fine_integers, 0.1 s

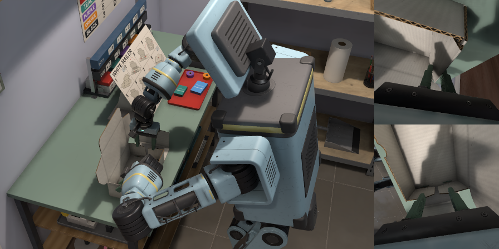R 479 -61 81, 2 0 -100, 99 11 2, 57. L 484 159 64, 63 -1 -78, -9 99 -8, 20. Base. Camera -147 1141 1447, 25 -69 -68, -94 -35 1
47889,-6136,8090,20898,23276,204,5679,48376,15862,6434,-1411,24608,-592,2002,0,0,0

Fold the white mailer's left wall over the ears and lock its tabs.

47921,-6344,6285,20970,23440,8,5879,48610,15906,5148,-1027,24722,268,1351,2,-10,-3
